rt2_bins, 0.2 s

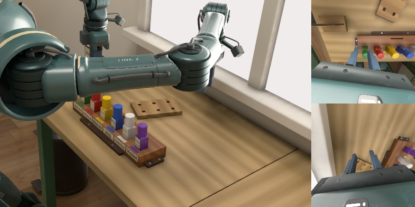R 569 -200 163, -1 1 -100, -92 -39 0, 38. L 382 92 148, -1 -1 -100, -22 -98 1, 29. Base. Camera -242 -943 699, 57 67 -49, 79 -61 7

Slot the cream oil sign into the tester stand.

0 128 128 128 128 128 128 167 140 149 134 129 127 208 189 128 128 128
